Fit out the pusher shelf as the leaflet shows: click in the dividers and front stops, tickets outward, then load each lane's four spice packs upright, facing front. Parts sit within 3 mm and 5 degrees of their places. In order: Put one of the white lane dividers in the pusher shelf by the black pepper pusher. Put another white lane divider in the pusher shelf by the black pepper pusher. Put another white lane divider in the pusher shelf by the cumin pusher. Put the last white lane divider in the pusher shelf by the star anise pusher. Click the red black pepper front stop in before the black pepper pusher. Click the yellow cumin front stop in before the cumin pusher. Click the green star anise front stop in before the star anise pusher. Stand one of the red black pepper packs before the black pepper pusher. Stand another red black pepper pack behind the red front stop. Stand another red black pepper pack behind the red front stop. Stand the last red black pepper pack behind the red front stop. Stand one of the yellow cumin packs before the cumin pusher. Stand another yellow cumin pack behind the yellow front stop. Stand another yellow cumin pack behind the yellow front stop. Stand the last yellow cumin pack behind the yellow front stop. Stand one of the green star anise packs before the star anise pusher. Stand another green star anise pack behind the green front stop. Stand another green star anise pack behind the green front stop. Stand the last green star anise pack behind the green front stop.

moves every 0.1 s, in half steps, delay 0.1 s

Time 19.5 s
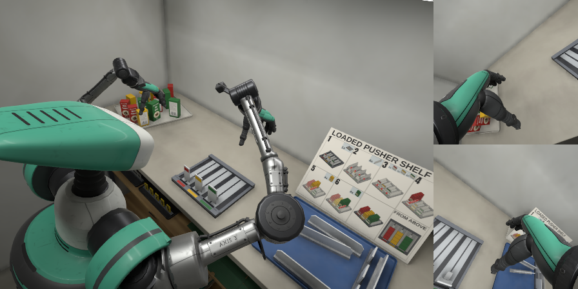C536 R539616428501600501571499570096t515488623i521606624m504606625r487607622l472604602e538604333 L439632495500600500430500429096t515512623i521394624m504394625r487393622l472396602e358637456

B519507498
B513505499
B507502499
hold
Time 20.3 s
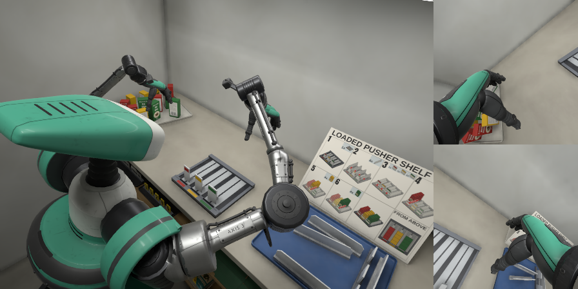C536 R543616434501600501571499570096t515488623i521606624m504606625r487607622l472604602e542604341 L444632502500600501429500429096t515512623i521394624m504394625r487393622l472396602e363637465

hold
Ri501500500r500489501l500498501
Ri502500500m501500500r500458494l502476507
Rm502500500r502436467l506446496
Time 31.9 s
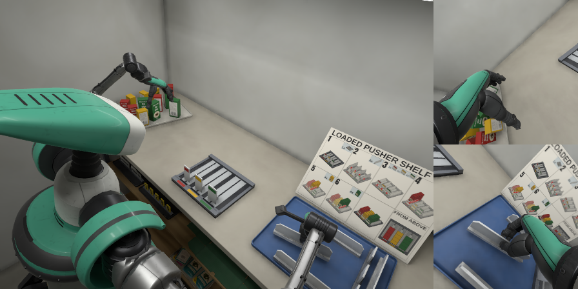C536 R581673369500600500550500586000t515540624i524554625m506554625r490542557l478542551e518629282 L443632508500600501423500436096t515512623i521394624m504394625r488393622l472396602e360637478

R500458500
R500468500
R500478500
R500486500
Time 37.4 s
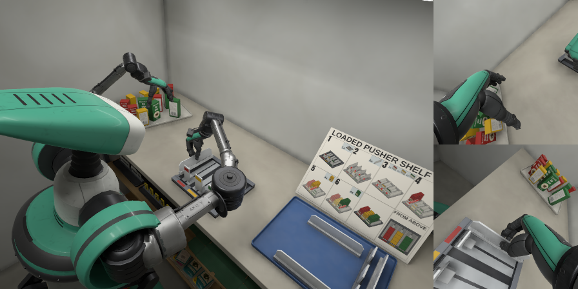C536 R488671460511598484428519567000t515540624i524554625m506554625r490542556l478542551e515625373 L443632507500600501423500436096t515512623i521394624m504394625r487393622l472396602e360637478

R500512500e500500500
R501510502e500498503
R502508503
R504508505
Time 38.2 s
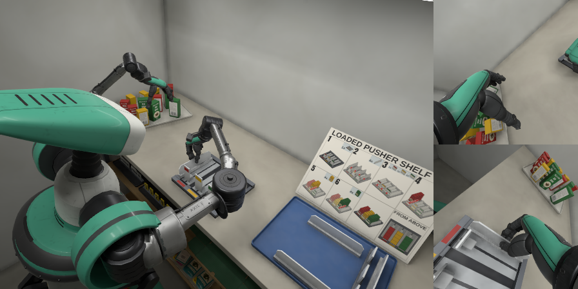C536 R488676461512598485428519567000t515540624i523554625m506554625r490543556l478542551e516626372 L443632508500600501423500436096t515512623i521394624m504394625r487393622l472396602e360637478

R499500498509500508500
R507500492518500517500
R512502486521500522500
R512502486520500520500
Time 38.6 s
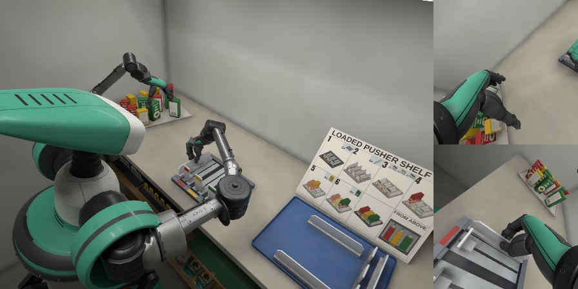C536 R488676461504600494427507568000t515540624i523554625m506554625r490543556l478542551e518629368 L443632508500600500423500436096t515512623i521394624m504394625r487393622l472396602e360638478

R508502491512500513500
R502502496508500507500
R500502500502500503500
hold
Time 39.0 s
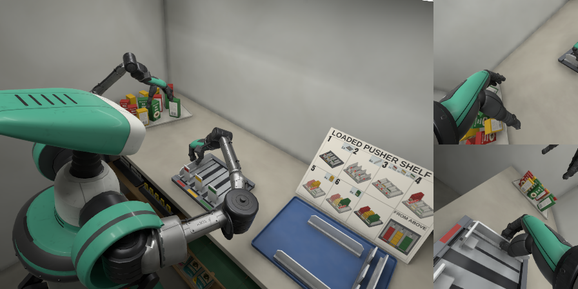C536 R489677459495600503427495568000t515540624i523554625m506554625r490543556l478542551e522635362 L443632508500600500423500436096t515512623i521394624m504394625r487393622l472396602e360637478

hold
hold
R500504500499500498500t503520492i498490496m499490495r500500501
R498506501498500497500t504530485i497484493m498485491l501500501
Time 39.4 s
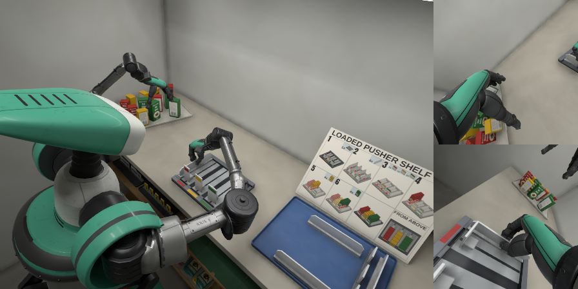C536 R489677459495600502427495568000t515540624i523554625m506554625r490543556l478542551e522635362 L443632508500600501423500436096t515512623i521394624m504394625r487393622l472396602e360637478

R498512501t505532483i497483492m498484490
R500518500m497484491
R499522498i493485493r500500499l500500499
R499526496i491487494m496486492
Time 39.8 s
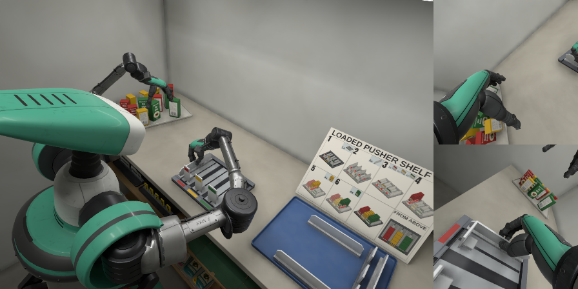C536 R489677460496600502427496569000t517540624i529552624m508552624r490543557l478542552e522635362 L443632507500600501423500436096t515512623i521394624m504394625r487393622l472396602e360637478

R499526496e500504500
R500524500t504532483i498484493
R500514500
R500502500
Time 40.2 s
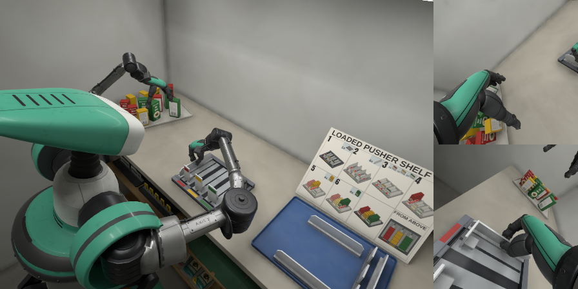C536 R489678459496600502427496568000t515541623i521554625m508553624r490543556l478542551e522634362 L443632507500600501423501436096t515512623i521394624m504394625r488393622l472396602e360637478

R500492500
R499482498
R499482498
R498482501
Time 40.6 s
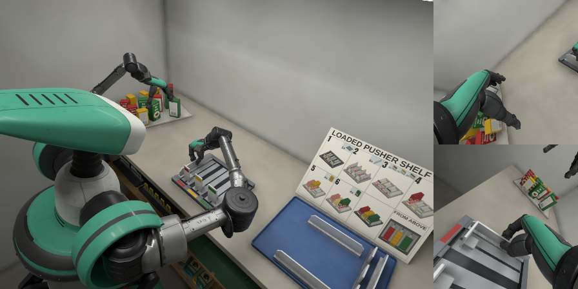C536 R489677459496600501427497568000t515541624i521554625m508554625r490543556l478542551e522634362 L443632508500600500423500436096t515512623i521394624m504394625r487393622l472396602e360637478

hold
hold
hold
hold
R499494498t503525488i499487494m497488493
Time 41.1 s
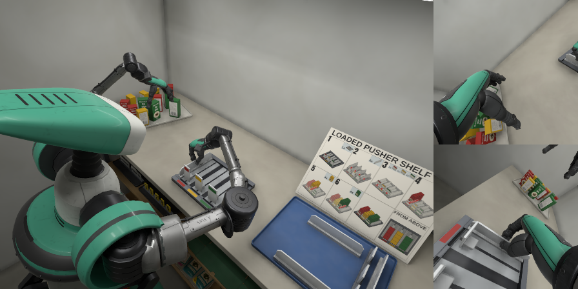C536 R489676460496600501427497568000t516540624i521554625m508553625r490543556l478542551e522634362 L443632508500600500423500436096t515512623i521394624m504394625r487393622l472396602e360637478

R499500498t501509497i500496498m499496498
Rt500499500i500501500m501500500
Rt500499500m501501500
R499490498t500499499i499502500m500502499
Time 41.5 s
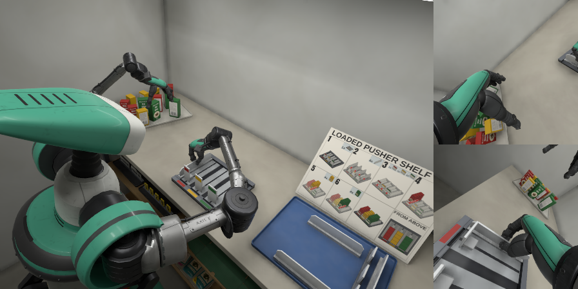C536 R489676460496600502427496568001t516538624i521555625m508554625r490543556l478542551e522634362 L443632508500600500423500436096t515512623i521394624m504394625r488393622l472396602e360637478

R499486498t500499499i499503500m500502499
R499476498t500495500i500506500m500507500r500499501l500499501
R500466500t500491500i501507500m500508500r500497503
R500456500t500493500r500498506l500499504e500474503
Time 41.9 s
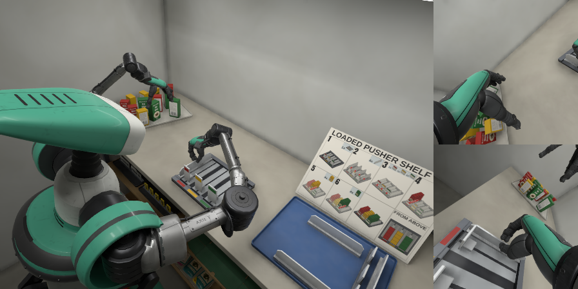C536 R489672460496600501427496568009t516535624i521559625m508559625r490542556l478541551e522633362 L443632508500600500423500436096t515512623i521394624m504394625r487393622l472396602e360637478

R502450499t500496500i501503500m499503500l501499503
R502444499r500500503l501499506
R499440498i502501501r500500502
R497440500i502501500r500500502l501499504
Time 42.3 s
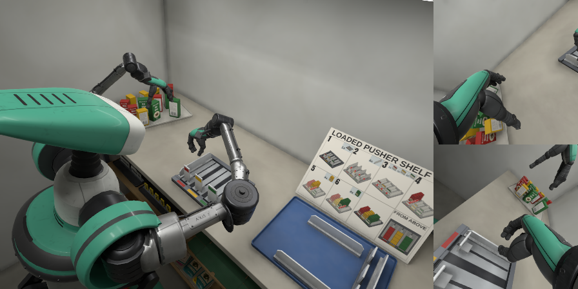C536 R489661459496600501427496568019t516529624i522563625m507564625r490540562l478540556e522627363 L443632508500600501423500436096t515512623i521394624m504394625r488393622l472396602e360637478

R500444500m499500501r500500502l500500502
R500454500r500500502e495472506
R500466500r500500502l500500501
R500480500r500500502
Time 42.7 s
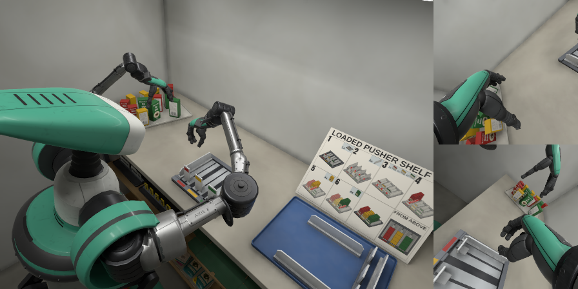C536 R489650460496600501427496568019t516529624i524564625m506564626r490540564l478539559e521622364 L443632508500600501423500436096t515512623i521394624m504394625r487393622l472396602e360637478

hold
hold
hold
B500502495
B500507481
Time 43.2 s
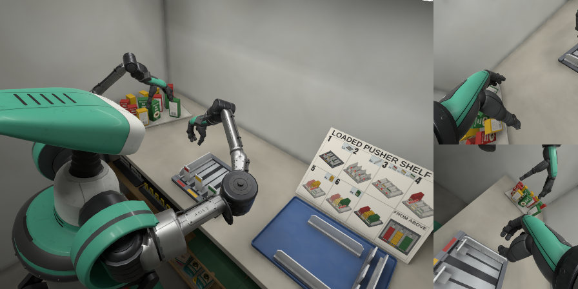C536 R489648460496600501427496568019t516529624i524564625m506564626r490540566l478539560e521620364 L443632508500600501423500436096t515512623i521394624m504394625r487393622l472396602e360637478

B500514463
B500518451
B500519447
B500517453
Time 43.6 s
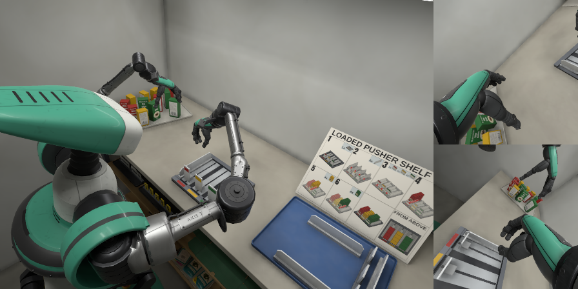C536 R495648455496600502434496575019t516529624i524564625m506564626r490540566l478539560e518620358 L454632508500600501417500444096t515512623i521394624m504394625r487393622l472396602e369637486

B499512467
B499505485
hold
hold
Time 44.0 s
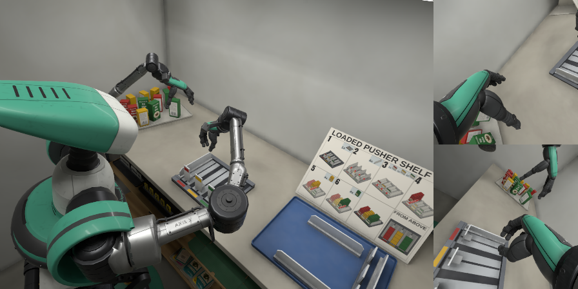C536 R501648451496600502442496581019t516529624i524564625m506564626r490540566l478539560e514620351 L466632507500600500412500452096t515512623i521394624m504394625r488393622l472396602e378637494

hold
hold
hold
hold
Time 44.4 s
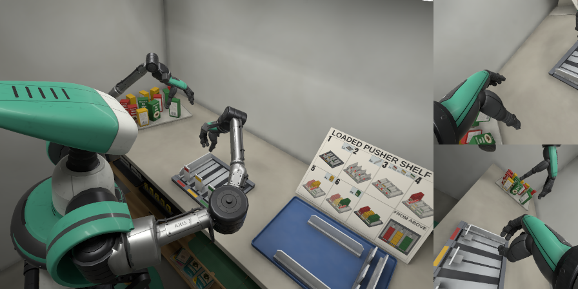C536 R501648450496600502442496581019t516529624i524564625m506564626r490540566l478539560e514620351 L466632507500600500412500452096t515512623i521394624m504394625r487393622l472396602e378637494

hold
R514502479500508500500t499498500i500502500m500503499
R532506456500516500500
R545510434500524500500
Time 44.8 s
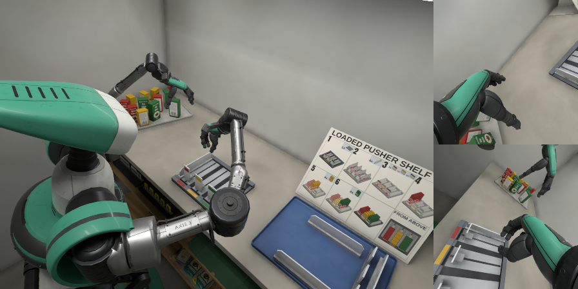C536 R503649448497600502445497584021t515529624i524565625m506565625r490540566l478539560e514621349 L466632507500600500412500452096t515512623i521394624m504394625r487393622l472396602e378637494

R554512422500528500500m500501500e518502407
R558514417499530498500
R558512417499530498500
R558514417497530500500
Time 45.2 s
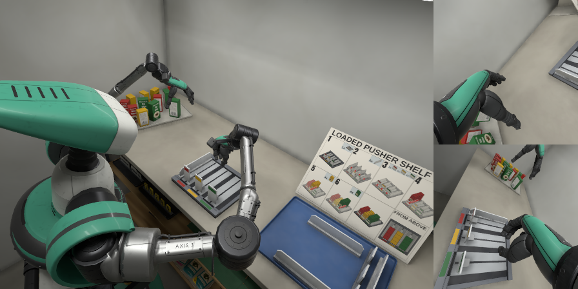C536 R515651431498600503464497593024t515527624i524566625m506566625r490540566l478539560e518622330 L466632506500600500412500452096t515512623i521394624m504394625r487393622l472396602e378637494

R558514417497530500500
R559514419497530500500e488500417
R559512419499532498500e483498420
R558512417499532498500e479502426
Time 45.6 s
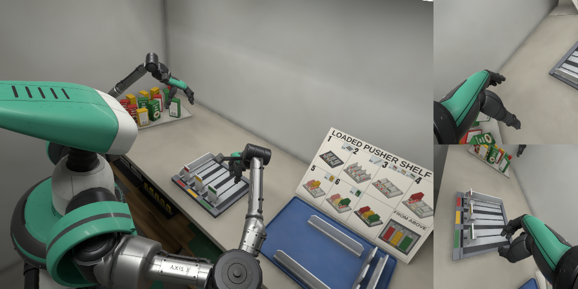C536 R528655413499600502487497599024t515527624i524566625m506567625r490540566l478539560e517623310 L466632506500600500412500452096t515512623i521394624m504394625r487393622l472396602e378637494

R558514417497530500500e476504431
R559514419498530501500e474506435
R559512419499530498500e472506439
R559512419497530500500e471504444
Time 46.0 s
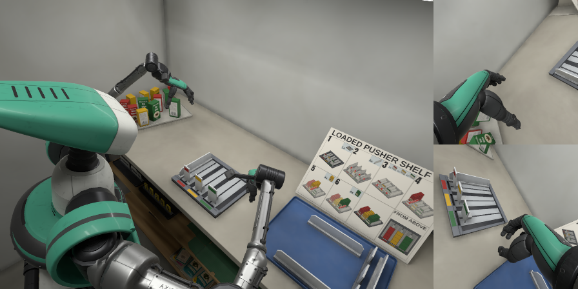C536 R541658395500600502510498599024t515527624i524566625m506567625r490540566l478539560e512624295 L466632506500600500412500452096t515512623i521394624m504394625r488393622l472396602e378637494

R559512419497530500500
R559514419497530500500
R559514419499530498500
R559512419499532498500
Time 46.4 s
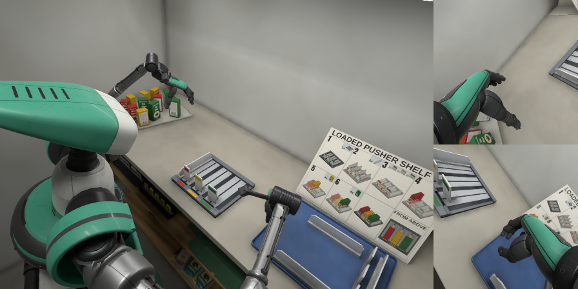C536 R554661377501600501533499595024t515527624i524566625m506567625r490540566l478539560e506625284 L466632506500600500412500452096t515512623i521394624m504394625r488393622l472396602e378637494

R559512419497532500500
R559512419497530500500
R557512420499528498500
R551514427500526500500
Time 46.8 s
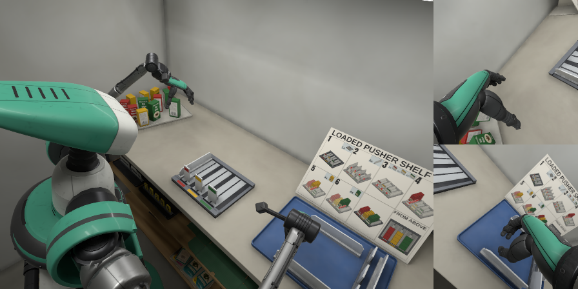C536 R567663359501600500554499584024t515527624i524566625m506567625r490540566l478539560e500626277 L466632506500600500412500452096t515512623i521394624m504394625r488393622l472396602e378637494

R543512438498524501500
R534512455497518500500
R523512470499512498500
R513510480499506498500
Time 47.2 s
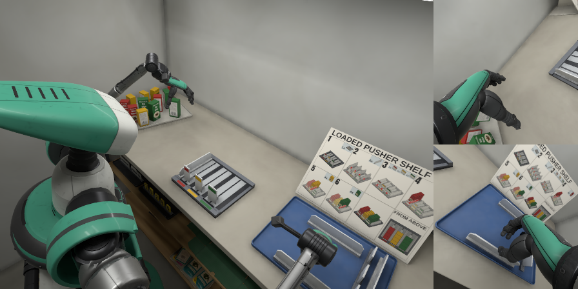C536 R575666347501600499566500575024t515527624i524566625m506567625r490540566l478539560e498627274 L466632506500600501412500452096t515512623i521394624m504394625r488393622l472396602e378637494

R506506488499504498500
R502502496
R502500499
hold
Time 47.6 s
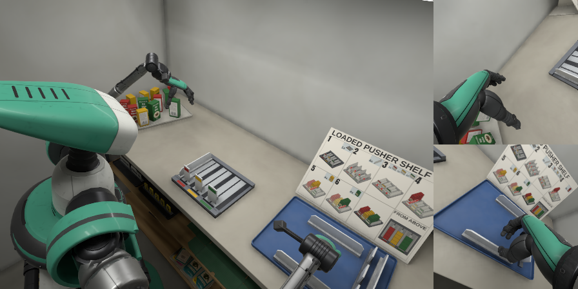C536 R577668345501600499568500573024t515527624i524566625m506567625r490540566l478539560e497627273 L466632506500600501412500452096t515512623i521394624m504394625r487393622l472396602e378637494

hold
hold
R492502496501500502500
R486506491501502502500
R488518491
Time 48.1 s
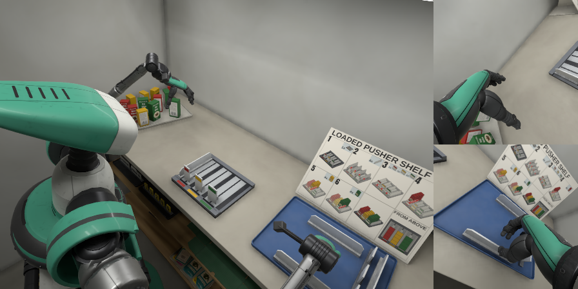C536 R576668345501600499568500573024t515527624i524566625m506567625r490540566l478539560e497628273 L466632507500600500412500452096t515512623i521394624m504394625r487393622l472396602e378637494

R495528496
R499532498
R500528500
R500522500
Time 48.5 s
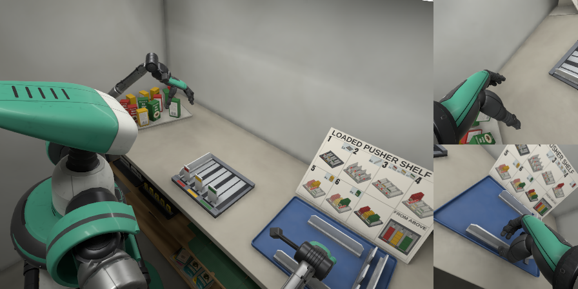C536 R575674344501600499569500573024t515527624i524566625m506567625r490540566l478539560e495628271 L466632506500600500412500452096t515512623i521394624m504394625r488393622l472396602e378637494

R500516500
R500510500
hold
R500502500
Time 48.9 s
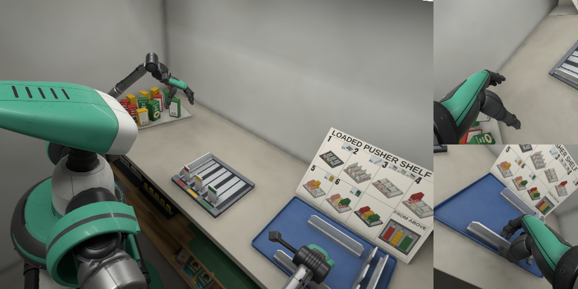C536 R575677344501600499569500573024t515527624i524566625m506567625r490540566l478539560e495629271 L466632506500600501412500452096t515512623i521394624m504394625r488393622l472396602e378637494

hold
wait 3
Rt500504500i500496500m500496500
hold
Ri500496500m500496500
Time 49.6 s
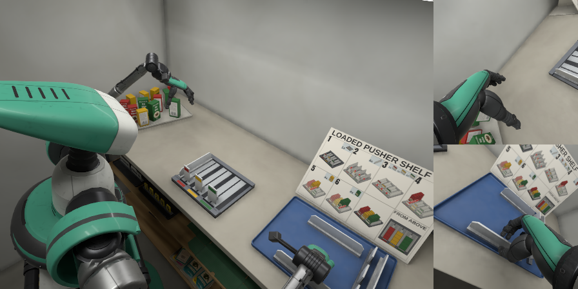C536 R575677344501600499569500573020t515529624i524564625m506565625r490540566l478539560e495629271 L466632506500600501412500452096t515512623i521394624m504394625r487393622l472396602e378637494

Rt500503500i500495500m500496500
Rm500496500
Rt500503500i500495500m500496500
Rt500503500i500495500m500496500
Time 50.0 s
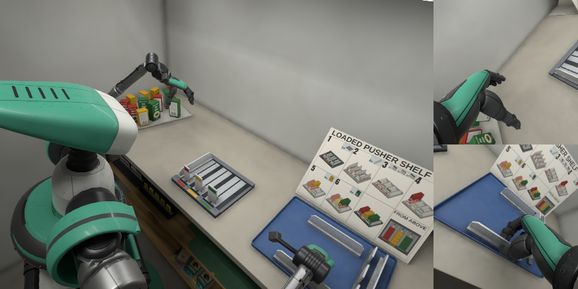C536 R575677344501600499569500573012t515533624i524559625m506560625r490540566l478539560e495629271 L466632506500600501412500452096t515512623i521394624m504394625r488393622l472396602e378637494

Rt500503500i500495500m500496500
Rt500503500i500495500m500496500
Rt500503500i499495500m500496500
Rt500503501m500496501
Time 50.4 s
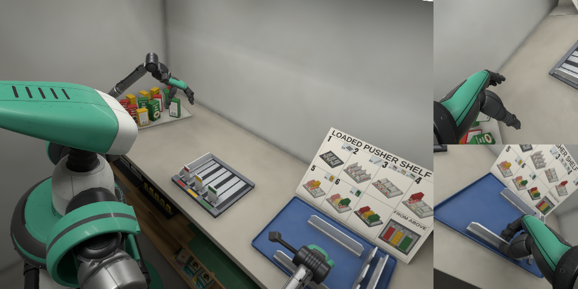C536 R575677344501600499569500573003t515536624i524554626m506555625r490540566l478539560e495629271 L466632506500600501412500452096t515512623i521394624m504394625r488393622l472396602e378637494

Rt500501500i499498499m500500499
Rt501506498i499496498m500499498r500500499l500500499
Rt501511495i499495497m500497497r500500497l501500497
Rt501512495i498494497m500496498
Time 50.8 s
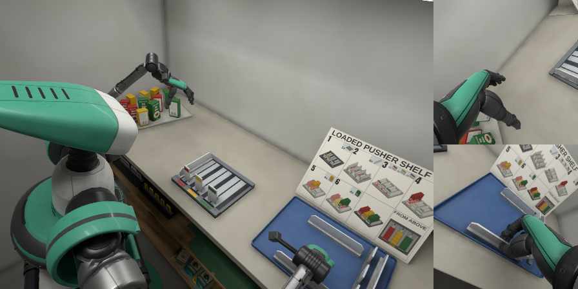C536 R575677344501600499569500573001t515537624i524552626m506553624r490540565l478539559e495629271 L466632506500600500412500452096t515512623i521394624m504394625r487393622l472396602e378637494

Rt501511496i498493498m499495498r500500497
Rr500500497l501501497
hold
Rm500495498r500500497
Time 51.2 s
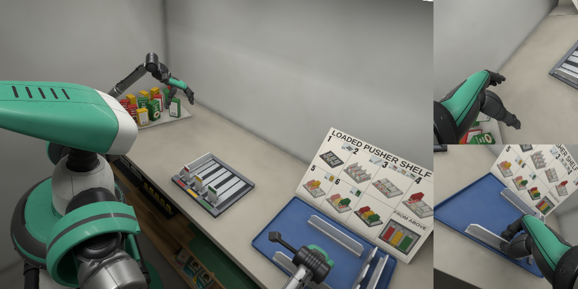C536 R575677344501600499569500573000t515538623i523552626m506553624r490540561l479540556e495629271 L466632506500600501412500452096t515512623i521394624m504394625r487393622l472396602e378637494

Rr500501497l500500498
hold
Rr500501497l500500498
R499496498
R499490498
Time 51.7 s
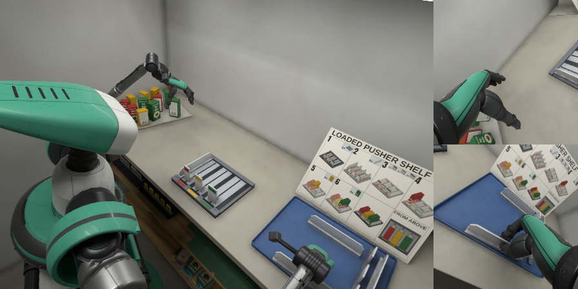C536 R575677344501600499569500573000t515538624i523551626m506553624r490541558l479540553e495629271 L466632506500600501412500452096t515512623i521394624m504394625r487393622l472396602e378637494

R498478501r500501499l500501499
R498460501
R500448500e504486502
R500450500r499501499l500501499e501488502
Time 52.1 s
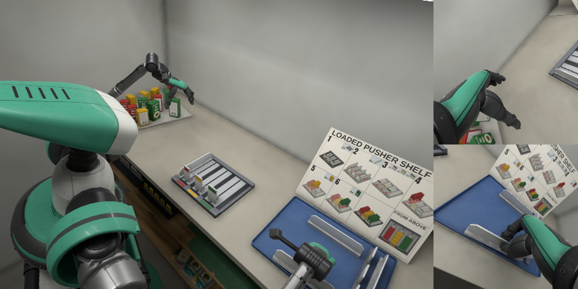C536 R575673344501600499569500573000t515538624i523551626m506553624r490542557l478541552e495628271 L466632506500600501412500452096t515512623i521394624m504394625r487393622l472396602e378637494

R500458500e501492502
R500470500e501496502
R500478500e505494504
R500488500
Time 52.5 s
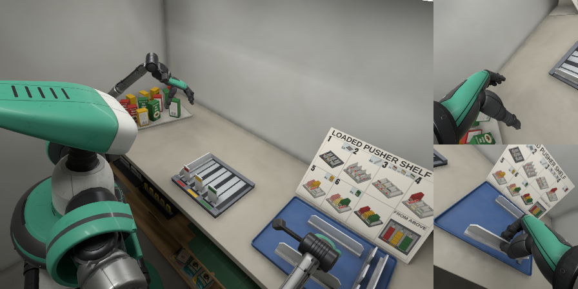C536 R575664344501600499569500573000t515538624i523551626m506553624r490542556l478542551e495626272 L466632506500600501412500452096t515512623i521394624m504394625r487393622l472396602e378637494

R500492500
hold
hold
hold
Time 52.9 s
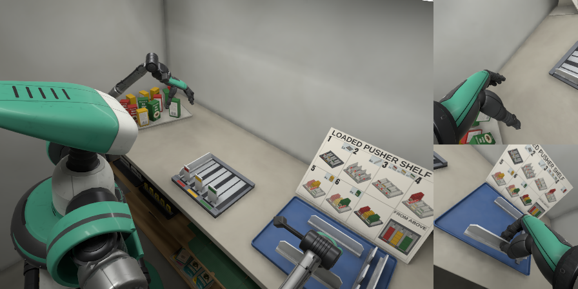C536 R575662344501600499569500573000t515538624i523551626m506553624r490542556l478542551e496626272 L466632506500600501412500452096t515512623i521394624m504394625r487393622l472396602e378637494

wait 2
R488494524500490500500
R474490552498482501500
R462486576497474502500
R454484589498468504500
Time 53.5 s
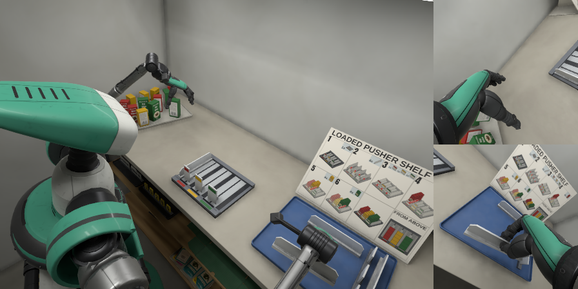C536 R572661349500600499564501577000t515538624i523551626m506553624r490542556l478542551e497626274 L466632506500600501412500452096t515512623i521394624m504394625r487393622l472396602e378637494

R449484596498464504500
R449484596498464504500
R449484596498466501500e536486551
R448484594498466501500
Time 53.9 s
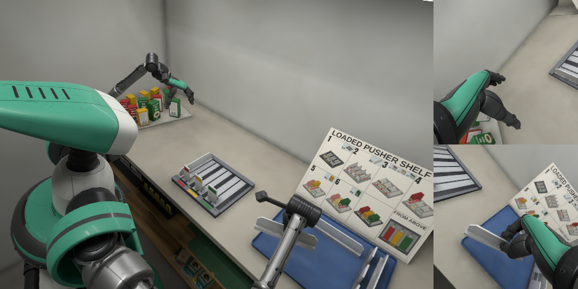C536 R562658369498600497542504591000t515538624i523551626m506553624r490542556l478542551e505625282 L466632506500600501412500452096t515512623i521394624m504394625r487393622l472396602e378637494

R445482593497466502500
R445484593497464502500
R445484593498464501500
R444484592498466501500e527488572
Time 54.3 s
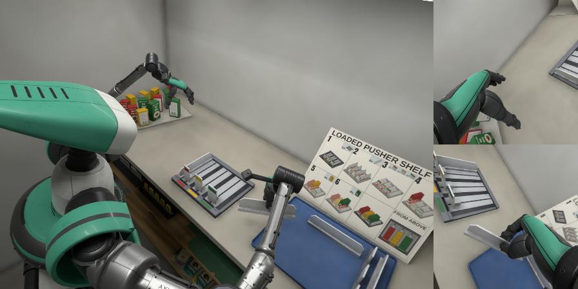C536 R550654389499600494517507598000t515538624i523551626m506553624r490542556l478542551e512623296 L466632506500600501412500452096t515512623i521394624m504394625r487393622l472396602e378637494

R443484590497468502500e522486576
R444486589497468502500e517486580
R444490589498466501500
R443496587497466500500
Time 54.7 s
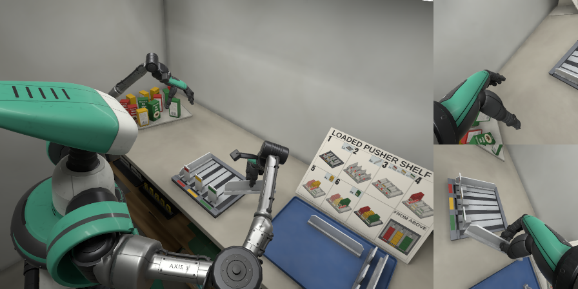C536 R538651409499600491491509599000t515538624i523551626m506553624r490542556l478542551e517620313 L466632506500600501412500452096t515512623i521394624m504394625r487393622l472396602e378637494

R440500587497466500500
R437500589497466500500
R437500589497466500500e487492600
R437500589497464500500i499495498m500494497r500501500e477490600
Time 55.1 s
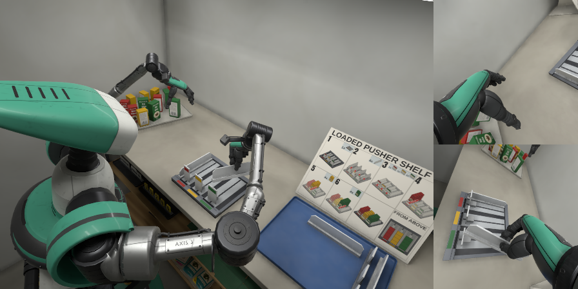C536 R525651428502599488466512593000t515538624i523551626m506553624r490542556l478542551e518620334 L466632506500600501412500452096t515512623i521394624m504394625r488393622l472396602e378637494

R437500587499466498500e471494604
R440502580499468498500e463496598
R449512568499472498500
R458522554499478498500
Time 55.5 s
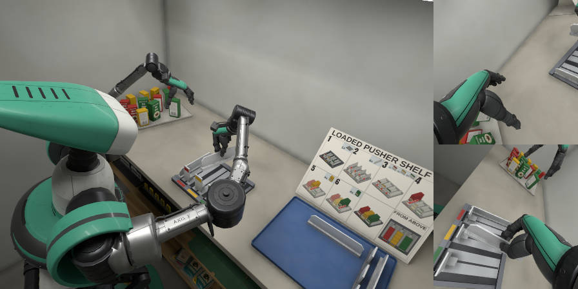C536 R512652447505599486443514581000t515538624i524551626m507553624r490543556l478542551e511618356 L466632507500600501412500452096t515512623i521394624m504394625r488393622l472396602e378637494

R472540533500486500500
R488552517502494499500
R498554504
R500544500
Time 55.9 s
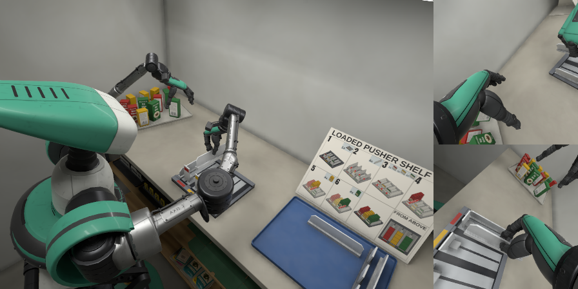C536 R506660456507599486434515574000t515538624i524551626m507553624r490543556l478542551e506622366 L466632507500600500412500452096t515512623i521394624m504394625r487393622l472396602e378637494

R499530498500500500500
R500518500
R500508500
hold
